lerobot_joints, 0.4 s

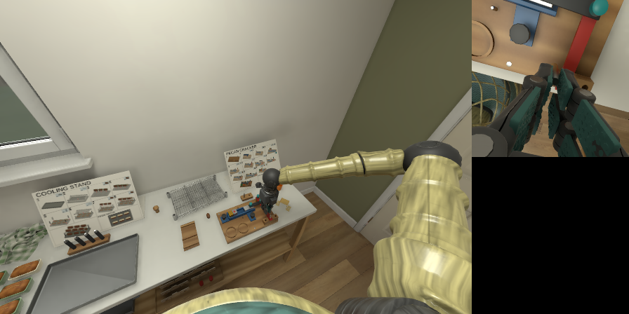R joints 102 65 52 122 79 64 52, 577 -335 136, 1 0 -100, 11 -99 0, 8. Torso joints 821. Base. Camera 133 -27 865, 77 -24 -60, -30 -95 0
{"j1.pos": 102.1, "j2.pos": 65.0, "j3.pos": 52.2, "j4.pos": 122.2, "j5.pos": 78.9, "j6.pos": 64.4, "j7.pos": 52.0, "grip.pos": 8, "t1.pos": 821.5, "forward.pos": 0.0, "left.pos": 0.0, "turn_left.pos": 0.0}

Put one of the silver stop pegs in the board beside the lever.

{"j1.pos": 99.3, "j2.pos": 66.6, "j3.pos": 51.1, "j4.pos": 124.6, "j5.pos": 74.3, "j6.pos": 63.0, "j7.pos": 54.5, "grip.pos": 0, "t1.pos": 820.8, "forward.pos": -0.1, "left.pos": 0.0, "turn_left.pos": 0.0}
